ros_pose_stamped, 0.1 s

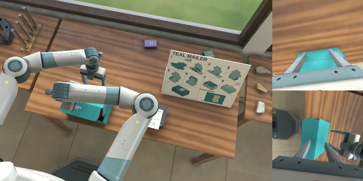R 504 0 223, 21 0 -98, 98 0 21, 63. L 642 1 79, -25 1 -97, 0 -100 -1, 100. Base. Camera 198 -385 1368, 35 11 -93, 29 -96 0
right_pose: {position: {x: 0.5037, y: 0.0004, z: 0.2230}, orientation: {x: 0.705, y: 0.702, z: 0.074, w: 0.075}}
right_gripper: {position: 0.0631}
left_pose: {position: {x: 0.6422, y: 0.0009, z: 0.0795}, orientation: {x: -0.992, y: 0.000, z: 0.124, w: 0.003}}
left_gripper: {position: 0.1001}
base: {forward: 0.0000, left: 0.0000, turn_left: 0.000}

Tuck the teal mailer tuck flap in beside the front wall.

right_pose: {position: {x: 0.5038, y: -0.0001, z: 0.2152}, orientation: {x: 0.702, y: 0.705, z: 0.074, w: 0.074}}
left_pose: {position: {x: 0.6389, y: 0.0015, z: 0.0765}, orientation: {x: -0.992, y: 0.000, z: 0.123, w: -0.001}}
base: {forward: -0.0001, left: 0.0000, turn_left: 0.000}
